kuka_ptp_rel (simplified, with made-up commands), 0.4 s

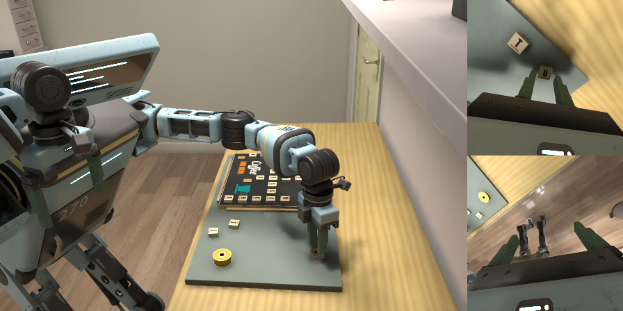R joints 163 50 -87 114 -51 109 -109, 367 -227 1136, 0 0 -100, 0 -100 0, 110. L joints 120 15 -87 48 87 -90 80, 682 166 858, 1 -1 -100, 73 -68 2, 36. Torso joints 338. Base. Camera 929 -628 1505, -45 78 -44, 88 47 -7

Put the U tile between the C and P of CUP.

L: PTP_REL {A1 -0.61, A2 -0.23, A3 -0.02, A4 -0.44, A5 -0.27, A6 0.44, A7 -0.13}
